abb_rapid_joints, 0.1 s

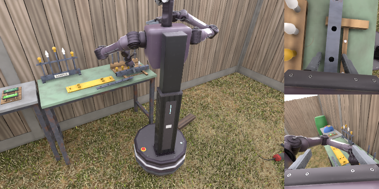R joints 78 57 -48 139 -34 18 -69, 314 59 1289, -1 98 -21, 100 -1 -10, 110. L joints 45 54 -61 100 -68 -14 -129, 461 181 818, 10 -32 -94, -95 -31 0, 54. Torso joints 738. Base. Camera -1142 411 1615, 81 -16 -56, -20 -98 0
T_ROB_R: MoveAbsJ [78.1,56.6,-48.3,138.7,-34.1,18.1,-68.8], vmax, fine, tool0;
T_ROB_R: g_MoveTo 110.0;
T_ROB_L: MoveAbsJ [45.0,53.9,-60.6,100.3,-68.2,-14.1,-129.4], vmax, fine, tool0;
T_ROB_L: g_MoveTo 53.9;
Set_torso [738.0];
Set_base [0.0,0.0,0.0];

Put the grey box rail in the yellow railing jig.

T_ROB_L: MoveAbsJ [44.8,54.0,-60.6,100.5,-67.8,-14.3,-129.5], vmax, fine, tool0;
T_ROB_L: g_MoveTo 13.9;
